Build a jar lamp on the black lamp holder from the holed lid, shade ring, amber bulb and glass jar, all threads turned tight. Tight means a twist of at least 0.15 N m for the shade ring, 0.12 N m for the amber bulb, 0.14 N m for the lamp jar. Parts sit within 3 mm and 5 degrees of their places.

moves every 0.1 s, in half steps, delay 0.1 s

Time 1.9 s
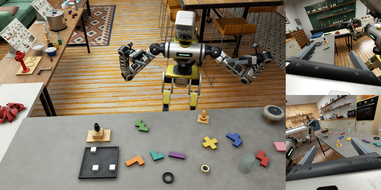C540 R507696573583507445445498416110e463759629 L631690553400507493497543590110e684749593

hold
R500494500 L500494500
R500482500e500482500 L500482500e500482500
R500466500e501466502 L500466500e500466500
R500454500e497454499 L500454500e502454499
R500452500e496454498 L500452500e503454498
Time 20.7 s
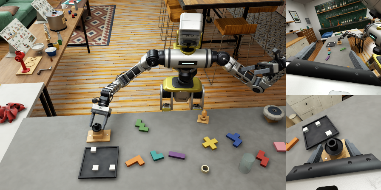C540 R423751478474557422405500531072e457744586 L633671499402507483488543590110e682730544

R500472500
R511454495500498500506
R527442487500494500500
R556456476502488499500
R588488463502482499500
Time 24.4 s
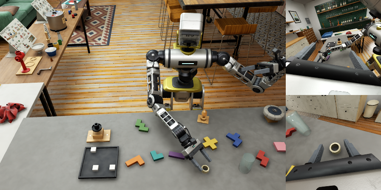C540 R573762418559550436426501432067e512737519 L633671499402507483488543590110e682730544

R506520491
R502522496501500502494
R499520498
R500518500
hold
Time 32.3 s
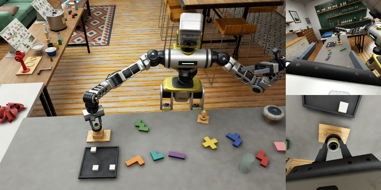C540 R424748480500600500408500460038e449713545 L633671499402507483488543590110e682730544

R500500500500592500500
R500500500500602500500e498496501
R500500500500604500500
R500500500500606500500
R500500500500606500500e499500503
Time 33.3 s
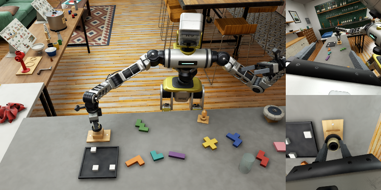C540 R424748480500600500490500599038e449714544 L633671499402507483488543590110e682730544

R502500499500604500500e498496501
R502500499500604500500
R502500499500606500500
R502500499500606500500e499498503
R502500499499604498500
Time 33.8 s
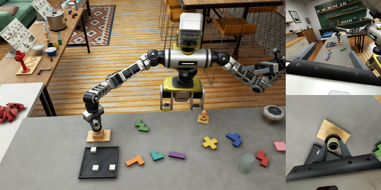C540 R424748480500600501578500563038e449714544 L633671499402507483488543589110e682730544

R501500497499604498500
R501500497500586500500
R501500497500544500500
hold
hold
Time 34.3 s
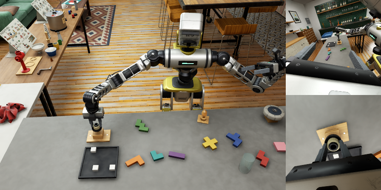C540 R424748480500600501600500499038e449714544 L633671499402507483488543589110e682730544

R500500500500500500500
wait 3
R501500497500498500513
R501500497500490500500
R499500498500456500500
R498500501500418500500
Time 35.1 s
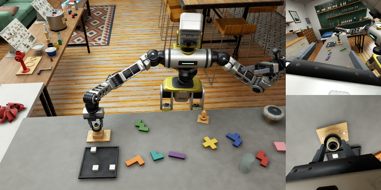C540 R424748480500600501600500502051e449714544 L633671499402507483488543590110e682730544

R500500500500400500500
R502500499499398498500
R500498500499398498500
R498498501500398500500
R500500500498396501500
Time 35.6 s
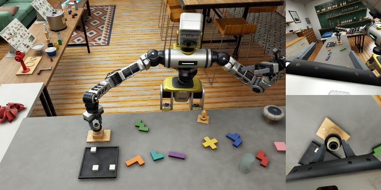C540 R424748480501600500555499584051e448712545 L633671499402507483488543590110e682730544

R502500499498396501500
R500500500500398500500
R500500500500398500500
R498500501500398500500
R500500500500398500500
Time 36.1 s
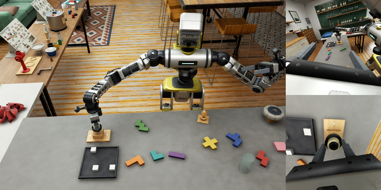C540 R424748480500600500461500592051e447709546 L633671499402507483488543590110e682730544

R500500500500398500500
R500500500500396500500
R500500500500396500500
R500500500500398500500
R500500500500398500500
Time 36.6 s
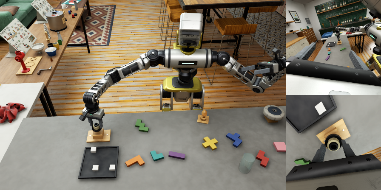C540 R424748480500600501402500519051e446707547 L633671499402507483488543590110e682730544

R500500500499398498500
R500500500499398498500
R500500500500396500500
R500500500498396501500
R500500500500398500500
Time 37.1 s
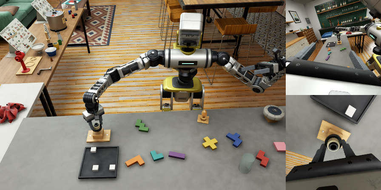C540 R424748480500600500429501430051e445706547 L633671499402507483488543590110e682730544

R500500500500398500500
R500500500500398500500
R500500500500398500500
R500500500500398500500
R500500500500396500500
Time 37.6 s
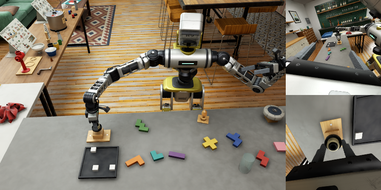C540 R424748480500600500518500402051e445705548 L633671499402507483488543590110e682730544

R500500500500404500476
R500500500500442500500
R500500500500488500500
R502500499500540500500
R502500499500582500500e503510498
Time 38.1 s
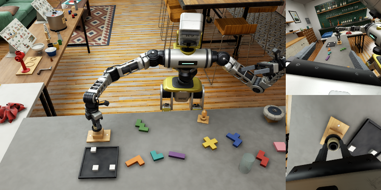C540 R424748480500600500562500422038e445704548 L633671499402507483488543590110e682730544

R502500499500600500500
R502500499500602500500
R502500499500602500500
R502500499500604500500
R502500499500604500500
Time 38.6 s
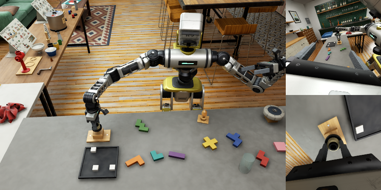C540 R424748480500600501474501404038e445706548 L633671499402507483488543590110e682730544

R502500499500604500500
R502500499500602500500
R502500499500602500500
R502500499500604500500
R502500499500604500500
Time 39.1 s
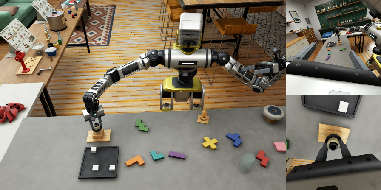C540 R424748480500600501405500468038e446707547 L633671499402507483488543590110e682730544

R502500499500602500500
R502500499500602500500
R502500499500604500500
R502500499500604500500
R502500499500604500500e506514494
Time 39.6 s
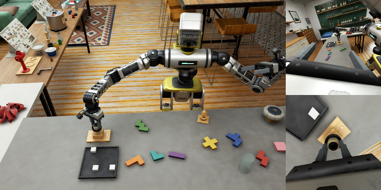C540 R424748480500600500421500561038e446708547 L633671499402507483488543590110e682730544

R502500499500604500500
R502500499500602500500
R502500499500602500500
R502500499500604500500
R502500499500604500500
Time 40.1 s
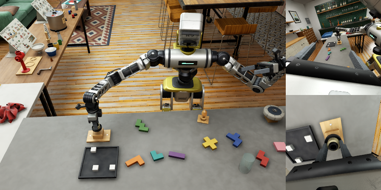C540 R424748480500600500506500600038e447711546 L633671499402507483488543590110e682730544

R502500499500604500500
R502500499500604500500
R502500499500602500500
R502500499500602500500
R502500499500604500500
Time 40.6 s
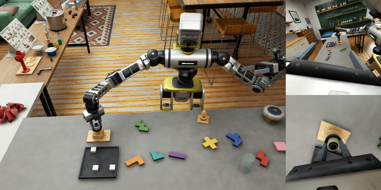C540 R424749480500600500586500550038e448712545 L633671499402507483488543590110e682730544

R502500499500596500500
R501500497500560500500
hold
hold
R502498499500500500500
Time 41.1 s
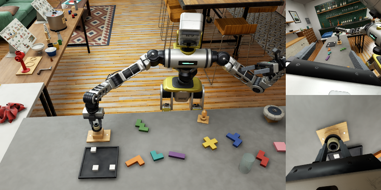C540 R424749480500600500600500496038e449714544 L633671499402507483488543589110e682730544

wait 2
R501498497500498500513
R501498497500490500500
R500500500500454500500
R498502501500416500500
R498500501500400500500
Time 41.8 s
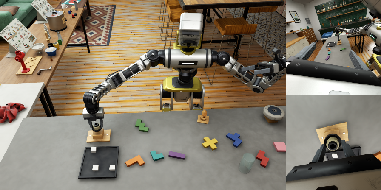C540 R424748480500600500599500511051e449713545 L633671499402507483488543590110e682730544

R500498500500396500500
R500498500500396500500
R500500500500396500500
R500502500500396500500e499500503
R500500500500398500500
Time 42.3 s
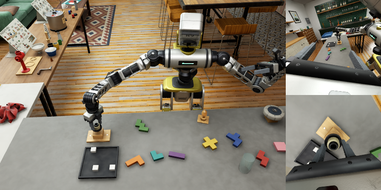C540 R424748480500600500555500583051e447711546 L633671499402507483488543590110e682730544

R500500500500398500500
R498500501500396500500
R500500500500396500500
R500500500500396500500
R500500500500396500500
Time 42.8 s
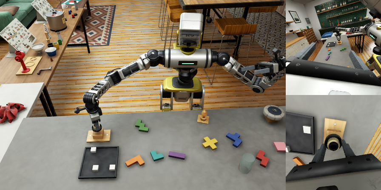C540 R424749480500600501462499592051e447709546 L633671499402507483488543590110e682730544

R500500500500398500500
R500500500499398498500
R500500500499396498500
R500498500500396500500
R500500500500396500500
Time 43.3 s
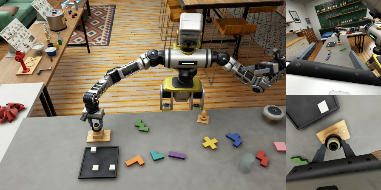C540 R424749480501600500400501510051e446707547 L633671499402507483488543590110e682730544

R500500500500396500500
R500500500500398500500
R500500500500398500500
R500500500500396500500
R500500500500396500500
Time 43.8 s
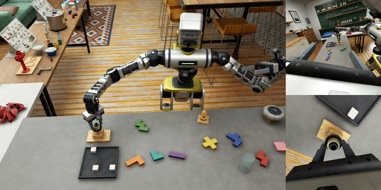C540 R424748480500600501436501423051e445706547 L633671499402507483488543590110e682730544

R500500500499396498500
R500500500499396498500
R500500500500398500500
R500500500500398500500
R500500500500404500477
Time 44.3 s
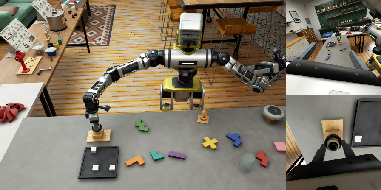C540 R424748480500600500529500404051e445705548 L633671499402507483488543590110e682730544

R500500500500440500500
R502500499500488500500
R502500499500540500500
R502500499500580500500
R502500499500600500500
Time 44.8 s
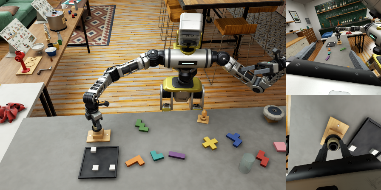C540 R424749480500600500558500418038e445704548 L633671499402507483488543590110e682730544

R502500499500604500500
R502500499500602500500e502508496
R502500499500602500500
R502500499500604500500
R502500499500604500500
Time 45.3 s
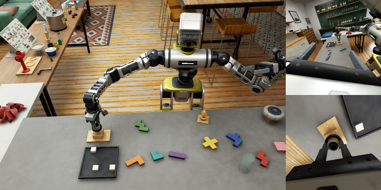C540 R424749480500600500466500406038e445706548 L633671499402507483488543590110e682730544

R502500499500604500500
R502500499500604500500
R502500499500602500500
R502500499500602500500
R502500499500604500500
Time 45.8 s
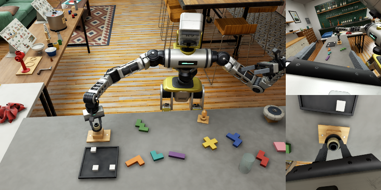C540 R424749480500600500406500467038e446707548 L633671499402507483488543590110e682730544

R502500499500604500500
R502500499500604500500e506514494
R502500499500604500500
R502500499500602500500
R502500499500602500500
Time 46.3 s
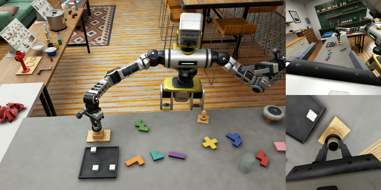C540 R424749480500600500426500567038e446709547 L633671499402507483488543590110e682730544

R502500499500604500500
R502500499499604498500
R502498499500604500500
R502498499500604500500
R502498499499602498500
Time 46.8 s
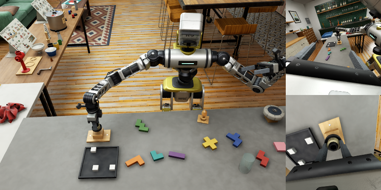C540 R424749480500600500505500600038e447711546 L633671499402507483488543590110e682730544

R502498499499602498500
R502498499500604500500
R502498499500604500500
R502498499500604500500
R501498497500596500500
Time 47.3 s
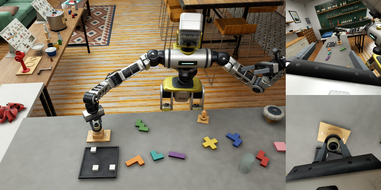C540 R424749480500600501590500543038e448713545 L633671499402507483488543590110e682730544

R501498497500560500500
hold
hold
hold
R501498497498498501513
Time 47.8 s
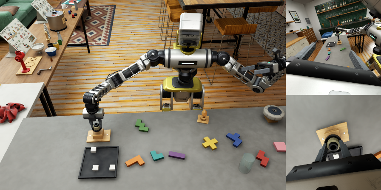C540 R424749480500600501600500498038e449713544 L633671499402507483488543589110e682730544

R501498497498490501500
R500500500500454500500
R499500503500418500500
R498500501500400500500
R498500501500396500500
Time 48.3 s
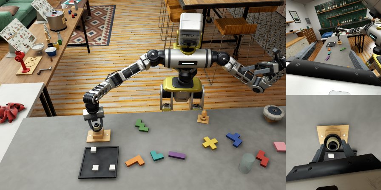C540 R424749480500600500595500531051e448713545 L633671499402507483488543590110e682730544

R500500500500398500500e498498501
R500500500500398500500
R500500500500396500500
R500500500500396500500
R500500500500398500500
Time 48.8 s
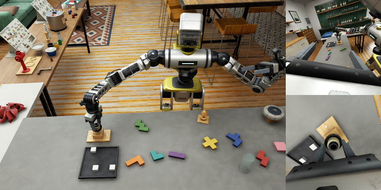C540 R424749480500600500528500596051e447711546 L633671499402507483488543590110e682730544

R500500500500398500500
R500500500500398500500
R500500500500396500500
R500500500500396500500
R500500500500398500500
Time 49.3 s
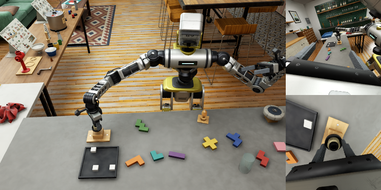C540 R424749480500600501436500577051e446709547 L633671499402507483488543590110e682730544

R500500500500398500500
R500498500499396498500
R500500500499396498500
R500500500500398500500
R500500500500398500500
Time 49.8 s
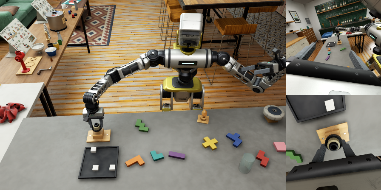C540 R424749480501600500400501499051e446707547 L633671499402507483488543590110e682730544

R500500500500396500500
R500500500500396500500
R500500500500398500500
R500500500500398500500
R500500500499396498500
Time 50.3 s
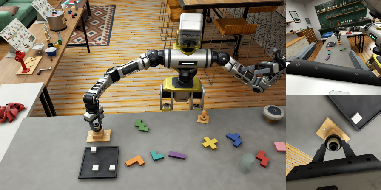C540 R424749480500600501453501412051e445706548 L633671499402507483488543590110e682730544

R500500500500396500500
R500500500500398500500
R500500500500398500500
R498500501500404500476
R500500500500442500500
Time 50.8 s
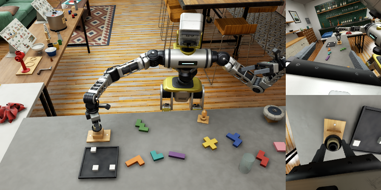C540 R424749480500600500538500407051e445705548 L633671499402507483488543590110e682730544

R500500500500488500500
R501500497500542500500
R502500499500584500500
R502500499500602500500
R502500499500606500500
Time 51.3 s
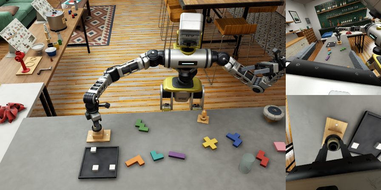C540 R424749480500600500541500409038e445705548 L633671499402507483488543590110e682730544

R502500499500606500500
R502500499500606500500e504512495
R502500499500606500500
R502500499500606500500
R502500499500606500500
